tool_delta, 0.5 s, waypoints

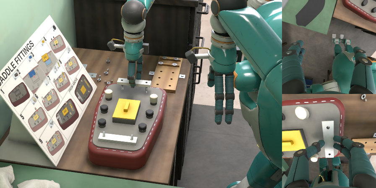R -13 804 1277, 1 100 1, 17 -1 99, 21, tips 0 -20 145, 12 19 146, -12 18 146. L 186 622 908, 0 100 0, -6 0 100, 126, tips 0 75 145, 12 -74 147, -12 -74 147. Base. Camera 912, 1 56 83, 100 -1 0

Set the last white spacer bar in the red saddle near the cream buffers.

R500500529499501499485t500512496i500492498m500492498 L500500500 B500500500
